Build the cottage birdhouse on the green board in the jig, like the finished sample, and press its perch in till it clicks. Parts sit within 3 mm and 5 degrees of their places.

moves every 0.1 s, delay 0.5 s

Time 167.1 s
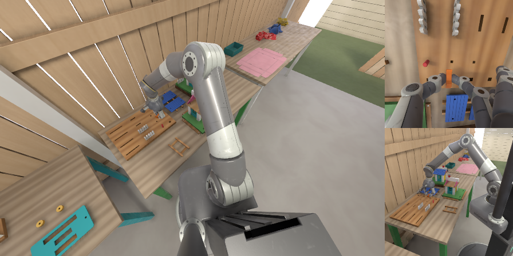C558 R448675393493599507429490569005t500484675i530608670m500512678r470609669e517547336

R554468510
R554469510499501499500i500497501r500501499
R555471510e522490483
R556472510r500500499
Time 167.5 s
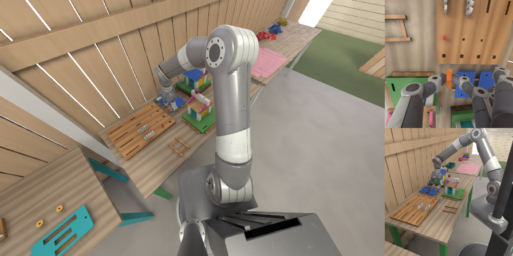C558 R468661396493599507429490569005t500484675i530600674m500512678r470606671e528539329

R556474510r500497501
R551479509r500495502
R544487508r500494503
R530499506r500494503
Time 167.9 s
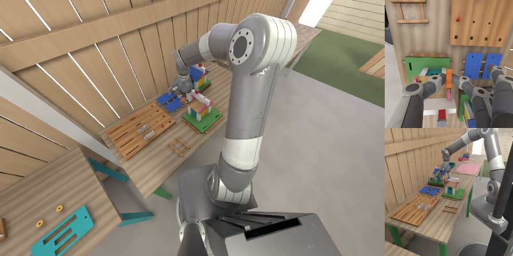C558 R491646401493600507429490570005t500484675i530595676m500512678r470604672e539532319

R515510503r500494503
R505513501
R501511500
R500507500
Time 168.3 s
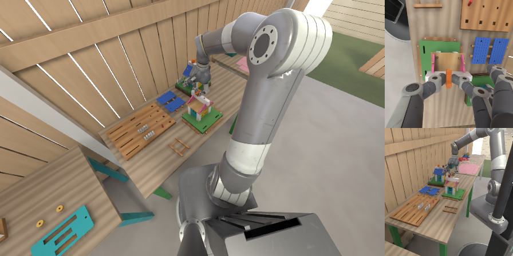C558 R518635405493600507429490570005t500484675i530595676m500512678r470601673e548529313

R499504500
R499502500
hold
hold
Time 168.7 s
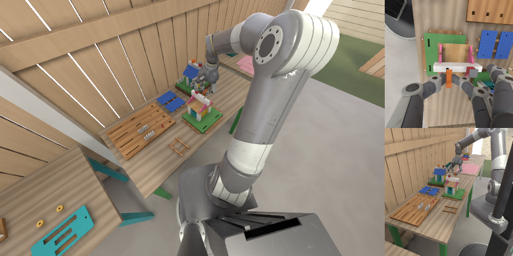C558 R524638407493600506429491570005t500484675i530595676m500512678r470595676e550530314

hold
hold
hold
hold
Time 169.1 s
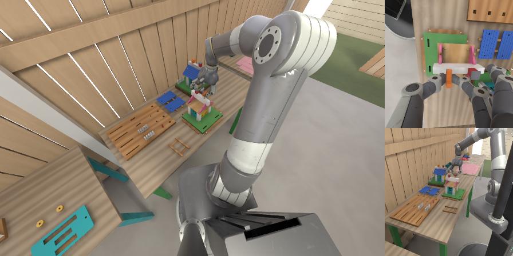C558 R524640407493600506429491570005t500484675i530595676m500512678r470595677e550531315

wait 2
R500504500499501499500
R499507500
R499509501499500499500
R500508500
R501506500
R501505500
R500504499
R500503499
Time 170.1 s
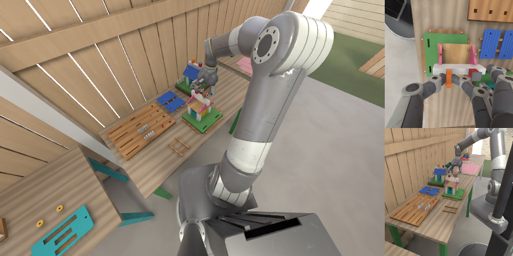C558 R524642407494600505430492571005t500484675i530595676m500512678r470595677e549531316

R500502500
hold
hold
hold
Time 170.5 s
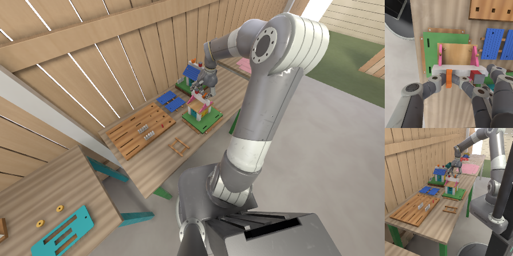C558 R524645407495600505429493571005t500484675i530595676m500512678r470595677e550532318

Rt500513494m500477489
R500500500t500501500m500499500
Rt500499500m500501500
R500500500t500497500m500502500
